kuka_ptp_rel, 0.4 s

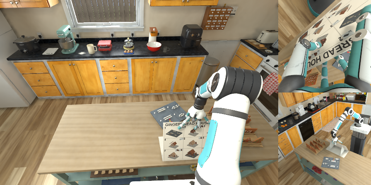R joints 21 41 99 -6 51 -19, 523 -202 1103, -21 0 -98, 98 2 -21, 42, tips 0 -28 147, 112 -36 130, 18 24 147, -18 24 147, -112 -36 130. Torso joints 925. Base. Camera 26 183 1877, 73 -2 -68, -3 -100 0

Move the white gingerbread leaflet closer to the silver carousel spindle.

GRIP(27.5)
SET_thumb({thumb_x 0.0, thumb_y 6.4, thumb_z 0.0})
SET_middle({middle_x -3.4, middle_y -4.7, middle_z 0.1})
SET_ring({ring_x 3.4, ring_y -4.7, ring_z 0.1})
